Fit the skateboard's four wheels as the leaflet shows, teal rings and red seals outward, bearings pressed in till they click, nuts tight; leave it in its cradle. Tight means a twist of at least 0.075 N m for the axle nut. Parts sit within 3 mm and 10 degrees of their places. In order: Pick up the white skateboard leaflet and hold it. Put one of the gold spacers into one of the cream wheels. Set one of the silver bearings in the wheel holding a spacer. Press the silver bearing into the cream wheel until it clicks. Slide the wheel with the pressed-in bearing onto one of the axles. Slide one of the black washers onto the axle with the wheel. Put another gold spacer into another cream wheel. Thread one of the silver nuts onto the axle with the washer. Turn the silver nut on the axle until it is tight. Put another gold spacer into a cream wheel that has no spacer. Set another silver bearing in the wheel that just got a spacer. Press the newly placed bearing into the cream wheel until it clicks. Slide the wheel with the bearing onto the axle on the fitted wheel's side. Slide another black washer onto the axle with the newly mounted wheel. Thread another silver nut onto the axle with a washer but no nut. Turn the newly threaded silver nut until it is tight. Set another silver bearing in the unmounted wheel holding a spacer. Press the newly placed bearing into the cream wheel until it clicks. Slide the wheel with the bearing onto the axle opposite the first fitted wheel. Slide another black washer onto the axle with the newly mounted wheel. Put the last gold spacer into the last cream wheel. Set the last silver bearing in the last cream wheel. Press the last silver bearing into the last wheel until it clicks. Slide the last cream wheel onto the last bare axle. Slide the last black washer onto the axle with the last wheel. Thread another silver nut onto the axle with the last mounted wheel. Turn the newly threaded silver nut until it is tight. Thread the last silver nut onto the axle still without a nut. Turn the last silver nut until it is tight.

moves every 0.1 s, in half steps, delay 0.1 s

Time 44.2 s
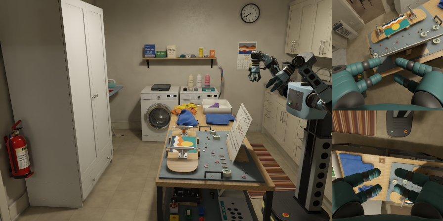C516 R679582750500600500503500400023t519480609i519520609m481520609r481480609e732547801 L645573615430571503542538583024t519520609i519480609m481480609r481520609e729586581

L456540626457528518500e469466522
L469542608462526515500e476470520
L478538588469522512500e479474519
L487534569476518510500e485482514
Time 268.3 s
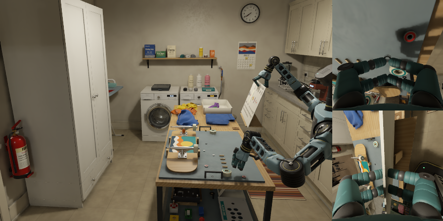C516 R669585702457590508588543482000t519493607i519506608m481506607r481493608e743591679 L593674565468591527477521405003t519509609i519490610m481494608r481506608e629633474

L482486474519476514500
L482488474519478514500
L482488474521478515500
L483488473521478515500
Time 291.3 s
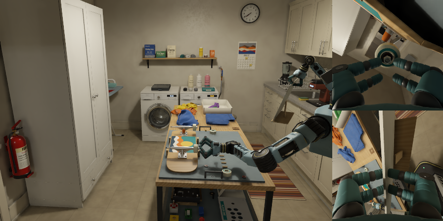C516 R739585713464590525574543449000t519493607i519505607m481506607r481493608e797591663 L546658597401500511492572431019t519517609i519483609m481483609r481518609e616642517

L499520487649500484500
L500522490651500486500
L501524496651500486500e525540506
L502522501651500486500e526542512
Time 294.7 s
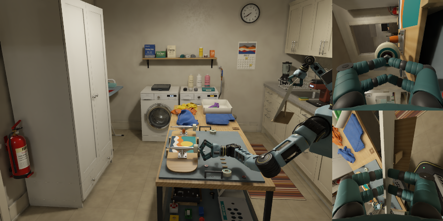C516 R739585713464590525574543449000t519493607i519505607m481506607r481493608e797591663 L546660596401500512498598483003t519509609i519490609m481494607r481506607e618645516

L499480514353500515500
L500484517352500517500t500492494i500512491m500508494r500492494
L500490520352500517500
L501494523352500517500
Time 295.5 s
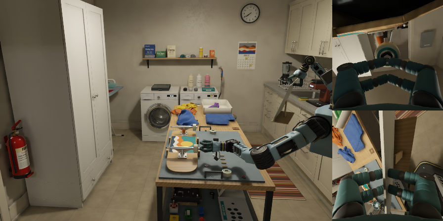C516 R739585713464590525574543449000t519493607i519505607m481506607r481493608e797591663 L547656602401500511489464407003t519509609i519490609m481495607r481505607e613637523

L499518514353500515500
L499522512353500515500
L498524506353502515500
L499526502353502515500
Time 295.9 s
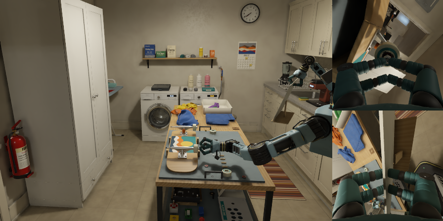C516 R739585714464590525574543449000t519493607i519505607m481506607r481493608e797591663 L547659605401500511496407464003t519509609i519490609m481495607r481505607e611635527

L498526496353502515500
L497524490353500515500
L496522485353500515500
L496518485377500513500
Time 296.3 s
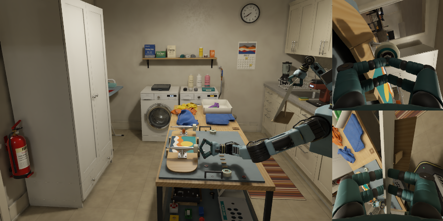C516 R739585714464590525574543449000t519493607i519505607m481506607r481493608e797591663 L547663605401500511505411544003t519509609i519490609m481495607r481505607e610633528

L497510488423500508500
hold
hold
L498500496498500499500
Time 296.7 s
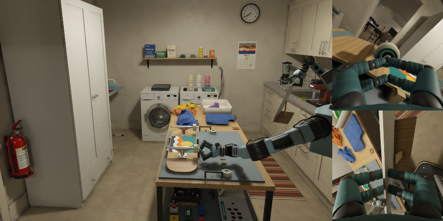C516 R739585714464590525574543449000t519493607i519505607m481506607r481493608e797591663 L547665603401500511509439578003t519509609i519490609m481495607r481505607e610632528

hold
hold
Lt500494496i500509494m500506496r500494496
L498500496506500499500t500498499i500503498m500502499r500498499
L498498499514500498500t500501500i500499500m500499500r500501500
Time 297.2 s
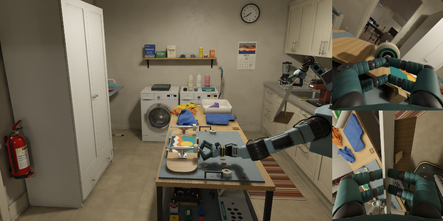C516 R739585714464590525574543449000t519493607i519505607m481506607r481493608e797591663 L547665603401500511509439579003t519509609i519490609m481495607r481506607e610632528

L497496500530500497500t500504500i500496500m500497500r500503500e499498504
L499492504567500492500t500506500i500494500m500495499r500505499
L500486507606500490500t500509500i500491500m500491500r500509500
L503480507635500487500i500495500m500491501r500508501
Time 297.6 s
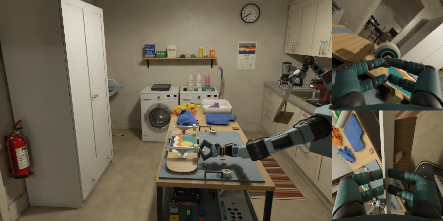C516 R739585714464590525574543449000t519493607i519505607m481506607r481493608e797591663 L546664604401500511507428569009t519512609i519487609m481492607r481508607e610632529

L502476504647500485500t500503500m500493502r500507502
L501474498649500484500
L500474493649500484500
L500476490651500486500
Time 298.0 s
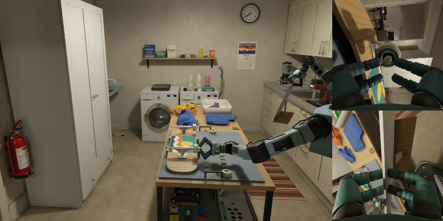C516 R739585714464590525574543449000t519493607i519505607m481506607r481493608e797591663 L546661605401501511498401488020t519518609i519482609m481483609r481517609e611635526

L499480484651500486500e506510482
L498482482651500486500
L499486477649500484500
L498490476649500484500
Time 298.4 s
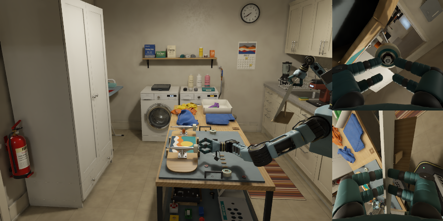C516 R739585714464590525574543449000t519493607i519505607m481506607r481493608e797591663 L546658603401500511491436424020t519518609i519482609m481483609r481517609e612636524

L497494473649500484500
L497500473649498484500
L499504474649498484500
L499510477651500486500e514522483
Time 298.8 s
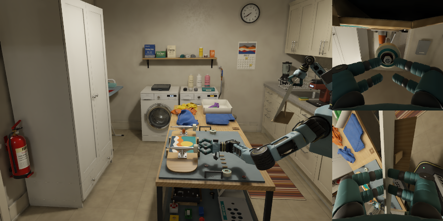C516 R739585713464590525574543449000t519493607i519505607m481506607r481493608e797591663 L546656600401500511489516402020t519518609i519482609m481483609r481517609e614639520

L500514480651500486500e517524487
L500518483651500486500e519526491
L501520486649500484500e521532495
L500522490649500484500e524538500
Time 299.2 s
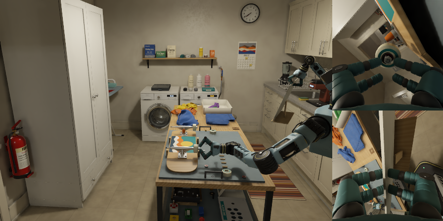C516 R739585713464590525574543449000t519493607i519505607m481506607r481493608e797591663 L545659596401500511495590457020t519518609i519482609m481483609r481517609e617644517

L501524496649500484500e528542505
L502522501651500486500e531544512
L503522507651500486500e532546518
L502520511649500484500
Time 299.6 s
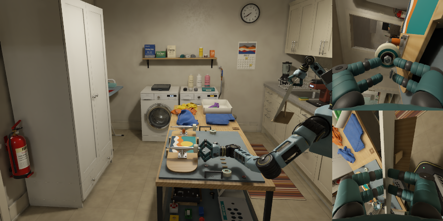C516 R739585713464590525574543449000t519493607i519505607m481506607r481493608e797591663 L545662596401500511504596529020t519518609i519482609m481483609r481517609e621649517

L502516514642500484500
L503510510604500489500
hold
hold
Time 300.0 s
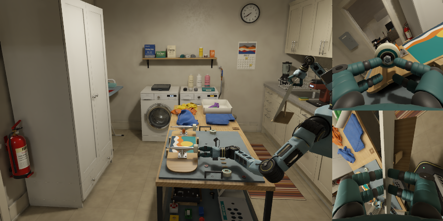C516 R739585714464590525574543449000t519493607i519505607m481506607r481493608e797591663 L546665599401500511511542590020t519518609i519482609m481483609r481517609e627657520

hold
hold
hold
Rt500510490m500487490 Lt500495500i500505500m500505500r500495500
hold
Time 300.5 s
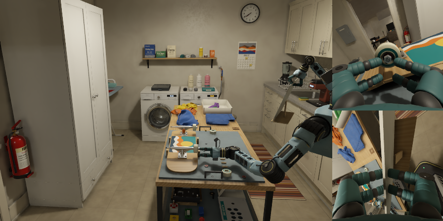C516 R739585714464590525574543449000t519493607i519505607m481506607r481493608e797591663 L546666599401500511511538592018t519517609i519483609m481483609r481517609e627657521

Lt500495500i500505500r500495500
Lt500495500i500505500m500505500r500495500
Lt500495500i500505500m500505500r500495500
Lt500495500i500505500m500505500r500495500
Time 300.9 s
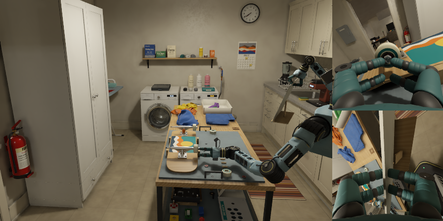C516 R739585714464590525574543449000t519493607i519505607m481506607r481493608e797591663 L546665599401500511511538592007t519511609i519488609m481489609r481511609e627657521

Lt500501500i500500501m500505500r500495500
Li500499500m500505500r500495500
Lt500498498i500503498m500502499r500498498
Lt500494496i500507495m500505495r500495495
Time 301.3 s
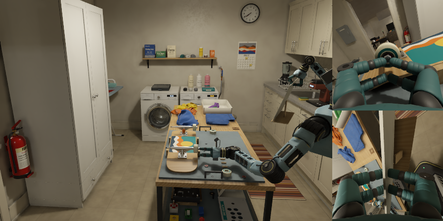C516 R739585713464590525574543449000t519493607i519505607m481506607r481493608e797591663 L546665599401500511511538592005t519511609i519490609m481493609r481507610e627657521

Lt500493496i500508495m500506494r500494494
Li500509494
L498498496487500501500t500493496m500506495r500494495
L499496492460500504500i500510493r500493495
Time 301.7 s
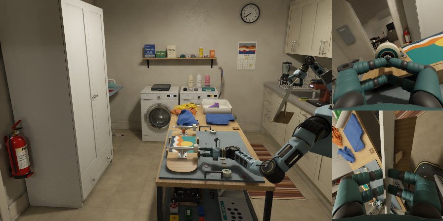C516 R739585714464590525574543449000t519493607i519505607m481506607r481493608e797591663 L546665599401500511511539591003t519510609i519490609m481494607r481506608e627657521

L497492488425500508500m500507495
L496488485390500512500t500492495i500511492m500507494r500492494e472464485
L496482485369500514500e464456484
L498478486358500516500e463452486
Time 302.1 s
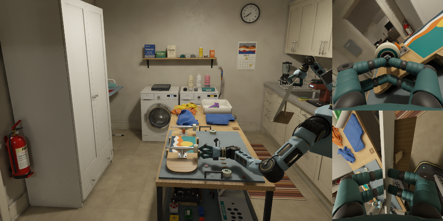C516 R739585713464590525574543449000t519493607i519505607m481506607r481493608e797591663 L546664597401500512507580560003t519509609i519490609m481495607r481505607e623652518

L497476490353500515500e467454491
L498474496353500515500e471458496
L497474500353498515500e473462503
L498476506353498515500e475466507
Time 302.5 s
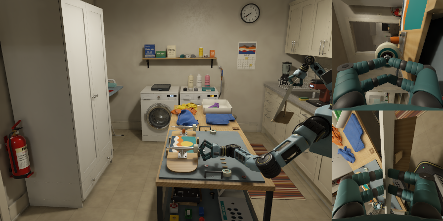C516 R739585713464590525574543449000t519493607i519505607m481506607r481493608e797591663 L546661596401500512499600493003t519509609i519490609m481495607r481505607e619647516

L500478510353500515500
L499482514353500515500
L500486517353500515500
L500490520352500517500
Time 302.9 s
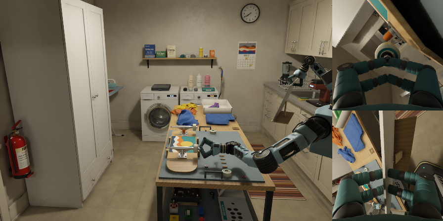C516 R739585713464590525574543449000t519493607i519505607m481506607r481493608e797591664 L546657597401500511491562422003t519509609i519490609m481495607r481505607e616641517

L501494523353500515500
L501500523353500515500
L501506523353500515500
L499510522353500515500e488482531
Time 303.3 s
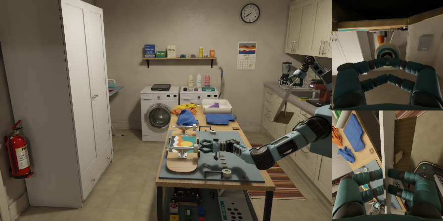C516 R739585713464590525574543449000t519493607i519505607m481506607r481493608e797591664 L546656601401500511489474404003t519509609i519490609m481495607r481505607e613638522

L499514519353500515500
L499518514353500515500
L499522512352502514500
L498524506352502514500
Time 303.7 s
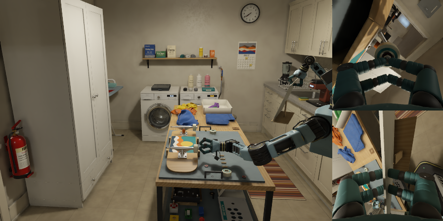C516 R739585714464590525574543449000t519493607i519505607m481506607r481493608e797591663 L547659605401500511495411455003t519509609i519490609m481495607r481505607e611635526

L499526502353502515500
L498526496353500515500
L497524490353500515500
L498522486353500515500
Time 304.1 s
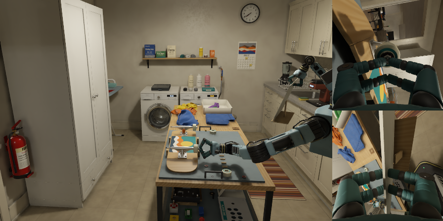C516 R739585714464590525574543449000t519493607i519505607m481506607r481493608e797591663 L547662605401500511503403525003t519509609i519490609m481495607r481505607e611634528

L496518485377500513500e493480507
L497510488423500508500
hold
L498502496
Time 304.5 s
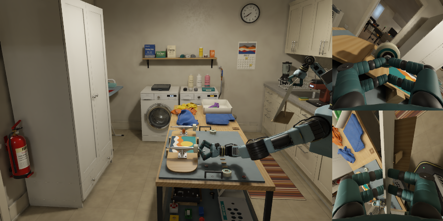C516 R739585714464590525574543449000t519493607i519505607m481506607r481493608e797591663 L546665603401500511509437577003t519509609i519490609m481495607r481505607e610631529

L498500496498500499500
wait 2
Lt500494496i500509494m500506496r500494496
L498500499506500499500t500498499i500503498m500502499r500498499
L498500499514500498500t500501500i500499500m500499500r500501500
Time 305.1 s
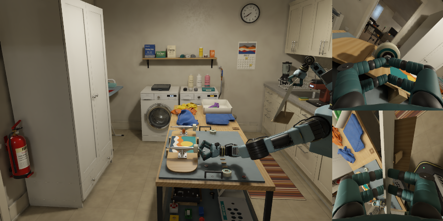C516 R739585714464590525574543449000t519493607i519505607m481506607r481493608e797591663 L546665603401500511509439579003t519509609i519490609m481495607r481505607e609631529

L499498502530500497500t500504500i500496500m500497500r500503500
L499492504567502492500t500506500i500494500m500495499r500505499
L500484507607502488500t500509500i500493500m500491500r500509500
L501478506635500487500t500506500m500491501r500509501
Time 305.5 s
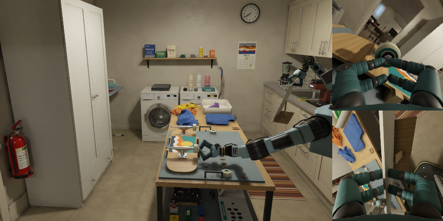C516 R739585714464590525574543449000t519493607i519505607m481506607r481493608e797591663 L546664604401500511507423564011t519513609i519486609m481491607r481509608e610632529

L502476504647500485500t500503500
L501476498649500484500m500496501
L499476494649500484500
L498476489649500484500m500499501
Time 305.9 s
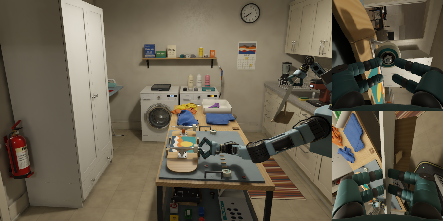C516 R739585713464590525574543449000t519493607i519505607m481506607r481493608e797591663 L546661605401500511499400498019t519518609i519483609m481484608r481516609e611634527

L499478484649500484500e506512485
L500482480649498484500e507510480
L499484477651498486500e507510480
L499490474651498486500
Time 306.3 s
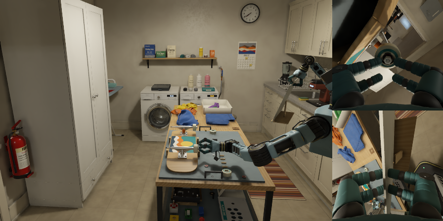C516 R739585713464590525574543449000t519493607i519505607m481506607r481493608e797591663 L546658603401501511491436424019t519518609i519482609m481483609r481517609e612636524

L499494474651500486500
L499500474649500484500
L498504476649500484500
L499510477649500484500
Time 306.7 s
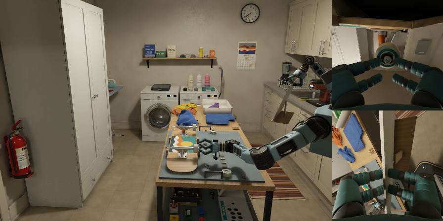C516 R739585713464590525574543449000t519493607i519505607m481506607r481493608e797591663 L546657599401501511489526404019t519518609i519482609m481482609r481517609e614639519

L498514479651500486500
L500518483651500486500e519528491
L501520486651500486500
L501524491649500484500
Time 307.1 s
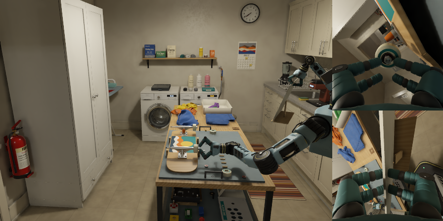C516 R739585713464590525574543449000t519493607i519505607m481506607r481493608e797591663 L545659596401500511495590456019t519518609i519482609m481482609r481517609e617644517

L501524496649500484500
L502522501649500484500
L501522506651498486500e532544518
L502520511651498486500
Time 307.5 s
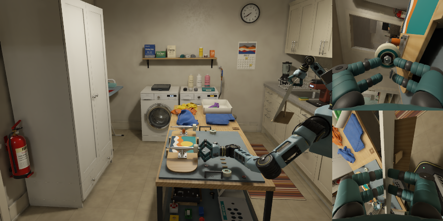C516 R739585713464590525574543449000t519493607i519505607m481506607r481493608e797591663 L545663596401500512505592539019t519518609i519482609m481482609r481517609e622651518

L502516514644500485500
L503510510603500490500
L502504504556500494500
hold
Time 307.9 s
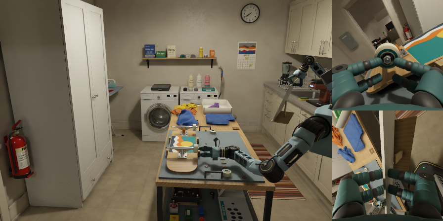C516 R739585714464590525574543449000t519493607i519505607m481506607r481493608e797591663 L545665599401500511510542590019t519518609i519482609m481482609r481517609e627657521

L501500498
hold
hold
hold
Lt500495500i500505500m500505500r500495500
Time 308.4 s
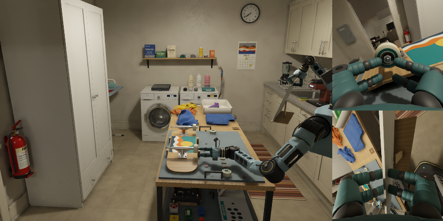C516 R739585714464590525574543449000t519493607i519505607m481506607r481493608e797591663 L545666599401500511510538592019t519518609i519482609m481482609r481517609e627657521

hold
Lt500495500i500505500m500505500
Lt500495500i500505500m500505500r500495500
Lt500495500i500505500m500505500r500495500
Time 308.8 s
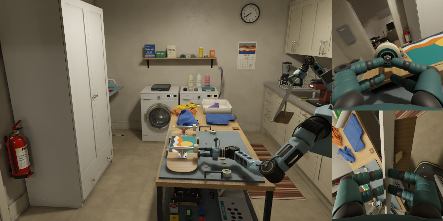C516 R739585714464590525574543449000t519493607i519505607m481506607r481493608e797591663 L545666599401500511510538592009t519512609i519488609m481488609r481512609e627657521

Lt500495500i500505500m500505500
Lt500500499i500499500m500505500r500495501
Lt500501500m500505500r500495501
Lt500498499i500503498m500502499r500499499
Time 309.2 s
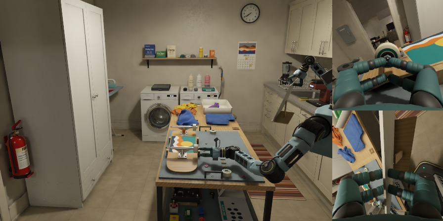C516 R739585714464590525574543449000t519493607i519506607m481506607r481493608e797591663 L546665599401500511510538592005t519510609i519489609m481493609r481507609e627657521

Lt500494497i500508495m500506495r500495495
L500498497497500500500t500496498i500506497m500503496r500497496
L497496493473500503500t500496498i500506497m500503497
L498494489444500506500i500507496m500503497
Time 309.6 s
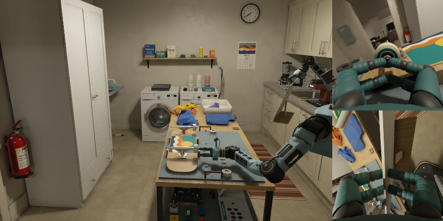C516 R739585714464590525574543449000t519493607i519505607m481506607r481493608e797591663 L546665599401500511510541591003t519509609i519489609m481494608r481506608e627657521

L496488485404500510500t500495497m500504497r500496497e473468483
L497484483375500513500i500508495e467458481
L496478485356500515500i500509494m500505496r500495496e463452483
L497476488348500516500e465452487
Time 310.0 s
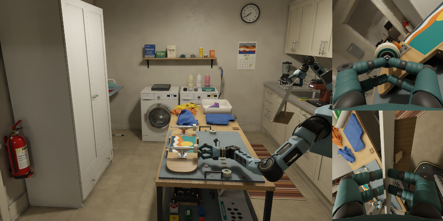C516 R739585713464590525574543449000t519493607i519505607m481506607r481493608e797591663 L546664597401500511507580559003t519509609i519490609m481494608r481506608e624653519

L497474493345500516500t500494496i500510494m500506496r500494496
L498472499343500515500
L499474504343500515500t500493495i500511492m500507495r500493495
L500476510345500516500
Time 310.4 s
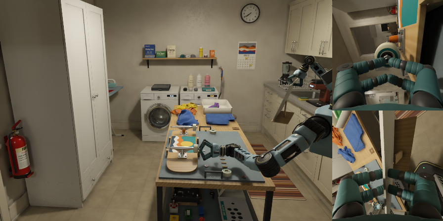C516 R739585713464590525574543449000t519493607i519505607m481506607r481493608e797591663 L545660596401500511498597477003t519509609i519490609m481494607r481506607e618645516

L499480514345500516500t500492494i500512491m500508494r500492494
L499484519345500516500
L499490522345500516500i500513490m500509493r500491493e481474526
L500494524345500516500
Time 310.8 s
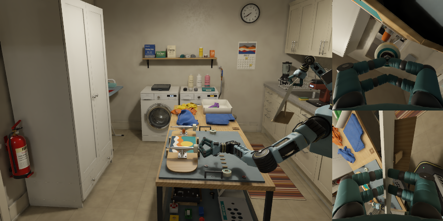C516 R739585713464590525574543449000t519493607i519505607m481506607r481493608e797591663 L546657599401500511489534407003t519509609i519490609m481495607r481505607e614640519

L500500524345500516500t500491493i500514489m500510492r500491492
L500506524345500516500
L501512523345500516500
L500516520345500516500
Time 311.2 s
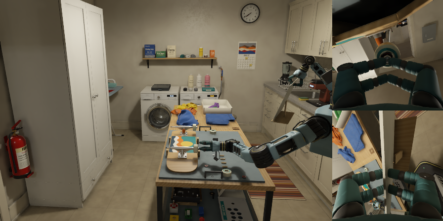C516 R739585713464590525574543449000t519493607i519505607m481506607r481493608e797591663 L546657602401500511490459409003t519509609i519490609m481495607r481505607e613637522

L499520514345500516500
L500524510345502516500
L499526504345502516500e490482520
L498526499348500516500e491480516
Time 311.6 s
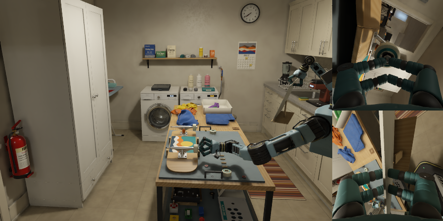C516 R739585714464590525574543449000t519493607i519505607m481506607r481493608e797591663 L546660605401500511497404473003t519509609i519490609m481495607r481505607e611635526

L496524495360500513500
L497520490377500513500
L497516490397500510500
L497512490415500508500
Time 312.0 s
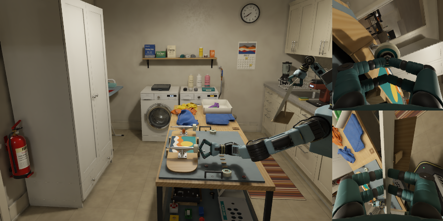C516 R739585714464590525574543449000t519493607i519505607m481506607r481493608e797591663 L546663604401500511506416554003t519509609i519490609m481495607r481505607e610632529

L497510490435500505500
L497506490452500505500
L497504493470500503500
hold
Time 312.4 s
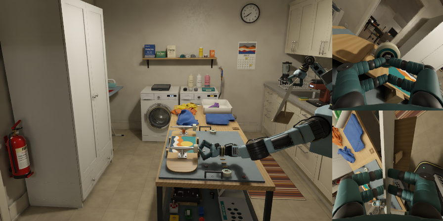C516 R739585714464590525574543449000t519493607i519505607m481506607r481493608e797591663 L546665604401500511509437577004t519510609i519489610m481495607r481505607e610631529

hold
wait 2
Lt500495496i500508494m500505496r500495496
Lt500499500i500500499m500499500r500499500
Lt500502500i500498500m500498500r500502500
